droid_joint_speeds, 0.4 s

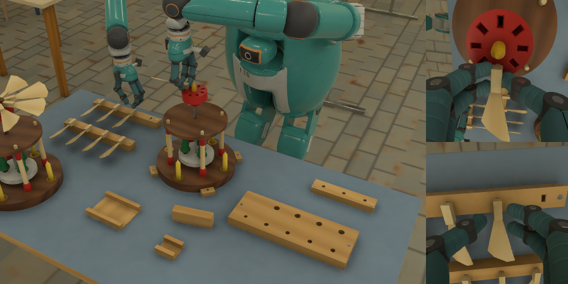R joints 57 100 -57 123 93 -66 -53, 357 -373 835, -3 7 -100, -4 100 7, 22, tips 0 -20 145, 12 19 147, -12 19 147. L joints 127 29 -81 75 -65 92 80, 457 -72 1045, -9 -2 -100, 99 10 -9, 6, tips 0 11 144, 12 -12 145, -12 -12 146. Torso joints 438. Base. Camera 1414 628 1709, -68 -43 -59, -53 85 0

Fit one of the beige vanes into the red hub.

[0.00, 0.00, 0.00, 0.00, 0.00, 0.00, 0.00, 0.83, 0.000, 0.000, 0.000, 0.000, 0.000, 0.000, 0.000, 0.000, 0.000, 0.00, 0.00, 0.00, 0.00, 0.00, 0.00, 0.00, 0.90, 0.000, 0.041, 0.015, 0.000, -0.035, 0.012, 0.000, -0.039, 0.016, 0.000, 0.000, 0.000, 0.000]
